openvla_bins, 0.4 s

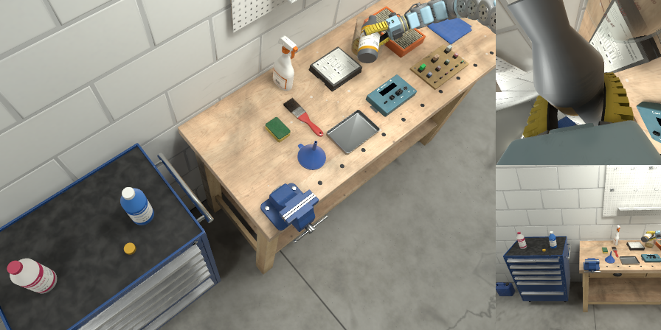R 495 -520 1704, -89 34 29, 41 38 83, 73. Base. Camera 1396, -1 -45 -89

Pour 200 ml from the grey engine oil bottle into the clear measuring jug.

138 128 131 181 108 110 177 128 128 128
